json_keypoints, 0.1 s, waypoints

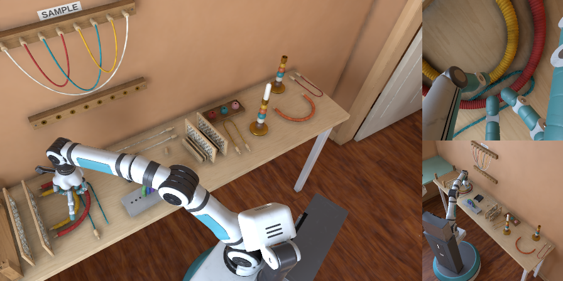R 701 220 57, 10 9 -99, -35 -93 -11, 22, tips 0 -19 146, 110 -35 132, 11 16 146, -11 15 147, -113 -36 129. Base. Camera -58 444 1178, 34 -52 -78, -80 -60 4
{"arm": {"points": [689.0, 209.8, 175.5, 708.3, 239.6, 58.9, 693.5, 200.5, 54.1], "thumb": [0.0, -18.7, 146.4], "index": [109.6, -35.2, 132.3], "middle": [11.4, 15.6, 146.5], "ring": [-11.1, 15.5, 146.8], "little": [-112.6, -36.4, 129.2]}, "base": [0.0, 0.0, 0.000]}

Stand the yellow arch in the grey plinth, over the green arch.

{"arm": {"points": [692.5, 211.0, 169.0, 707.3, 239.7, 51.5, 692.8, 200.7, 47.6], "thumb": [0.0, -19.3, 146.4], "index": [113.2, -36.3, 128.6], "middle": [11.3, 15.9, 146.6], "ring": [-11.6, 15.5, 146.2], "little": [-112.6, -36.5, 129.1]}, "base": [1.0, 0.4, 0.000]}
